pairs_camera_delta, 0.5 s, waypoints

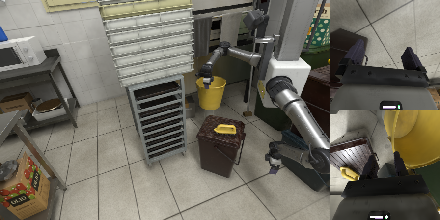R 371 -211 1455, 20 68 70, 42 -71 57, 42. L 700 368 1106, 10 83 55, -28 56 -78, 94. Base. Camera 1371, -10 -83 -55

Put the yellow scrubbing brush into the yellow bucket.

R: position x=+48 y=+121 z=-139 rotation rx=-7.0 ry=-6.8 rz=-1.8 grip=+18 | L: position x=+1 y=+0 z=-1
